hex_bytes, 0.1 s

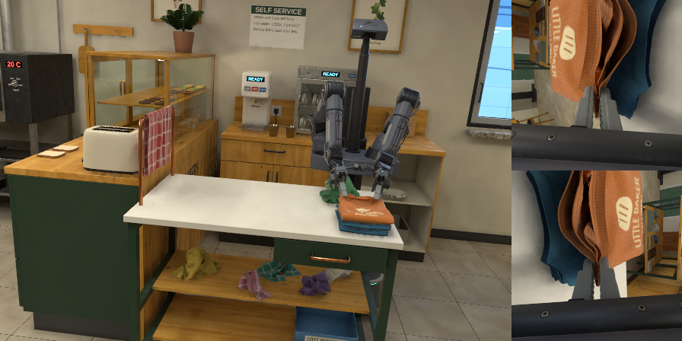R 413 590 1815, 13 57 -81, -5 -81 -58, 6. L 546 592 1802, -28 58 -77, 6 81 59, 7. Base. Camera 1452, 2 27 96, 100 -6 0

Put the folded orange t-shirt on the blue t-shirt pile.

7F47E2815800800800FFF80382381D800800800FE2800800800
